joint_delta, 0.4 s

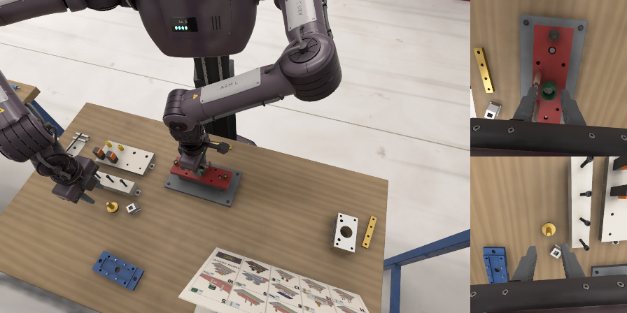R joints 102 63 -124 104 -65 -1 59, 438 -335 136, 0 0 -100, -94 33 0, 36. L joints 90 2 -116 100 -64 -4 77, 350 -39 103, 0 0 -100, 94 -34 0, 36. Torso joints 870. Base. Camera 745 81 857, -49 -1 -87, 3 100 -3

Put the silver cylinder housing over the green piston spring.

R500500500501500500501500 L550538554556450539535500 B500500500
